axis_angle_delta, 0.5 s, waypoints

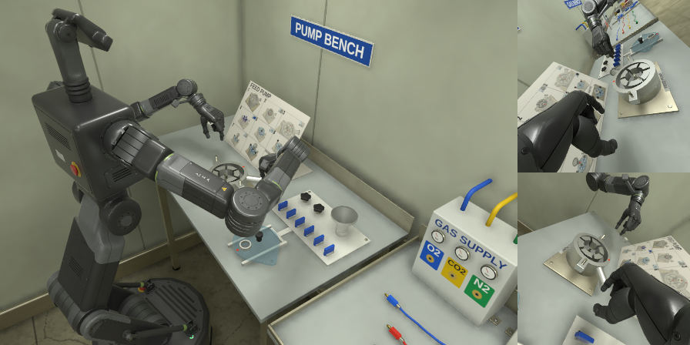R 409 -327 116, 1 9 -100, 23 97 9, 15, tips 15 26 125, 15 68 125, 6 43 74, -10 40 66, -22 39 60. L 469 15 134, 2 -16 -99, -18 97 -16, 36, tips 15 -11 124, 15 -82 125, 7 -43 74, -10 -40 66, -21 -39 60. Base. Camera -375 -1004 910, 60 55 -59, 68 -74 0

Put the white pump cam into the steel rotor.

right position: 2.1 -6.3 -5.7; rotation: -0.99 0.17 -0.01 5.3; gripper: 1.4; thumb: 0.0 0.0 0.0; index: 0.0 -0.1 0.0; middle: 0.0 0.0 0.0; ring: 0.0 0.0 0.0; little: 0.0 0.0 0.0
left position: 7.5 10.5 -2.6; rotation: 0.18 0.04 0.98 21.2; gripper: 3.7; thumb: 0.0 0.0 0.0; index: 0.0 0.0 0.0; middle: 0.0 0.0 0.0; ring: 0.0 0.0 0.0; little: 0.1 0.0 -0.1
base: 0.0 0.0 0.0
